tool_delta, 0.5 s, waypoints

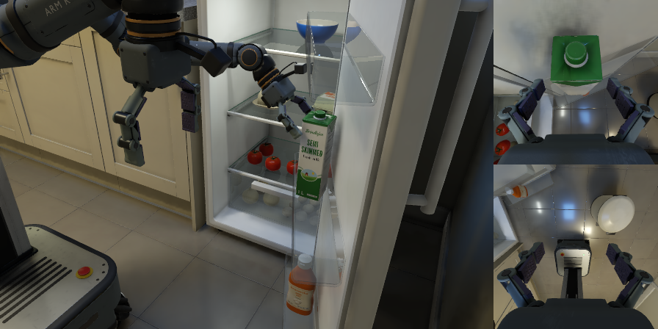R -108 242 474, 0 100 0, -48 0 -88, 106. L 163 403 898, 63 70 -34, -47 0 -88, 106. Camera 1084, 1 49 87, 100 -2 0

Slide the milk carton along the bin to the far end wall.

R500499500 L498501541500500500460
